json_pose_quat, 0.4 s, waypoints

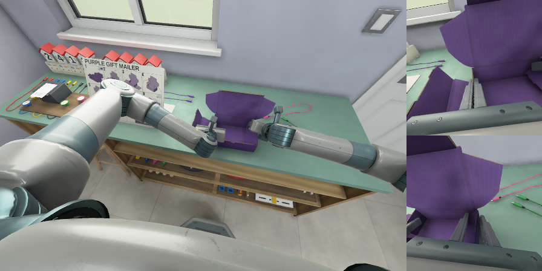R 653 -138 854, 71 17 -68, 0 -97 -25, 34. L 638 64 842, 86 0 -50, 0 -100 0, 2. Base. Head 11 54. Camera 124 14 1450, 57 12 -81, 20 -98 0
{"right": {"position": [0.653, -0.138, 0.854], "rotation": [0.114, -0.916, 0.048, -0.381], "gripper": 0.034}, "left": {"position": [0.638, 0.064, 0.842], "rotation": [0.001, 0.867, 0.000, 0.498], "gripper": 0.002}, "base": [0.000, 0.000, 0.000], "head": [0.200, 0.950]}

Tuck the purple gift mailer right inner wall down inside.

{"right": {"position": [0.654, -0.138, 0.850], "rotation": [0.113, -0.917, 0.046, -0.379], "gripper": 0.032}, "left": {"position": [0.640, 0.065, 0.836], "rotation": [0.000, 0.871, 0.002, 0.492], "gripper": 0.000}, "head": [0.189, 0.947]}
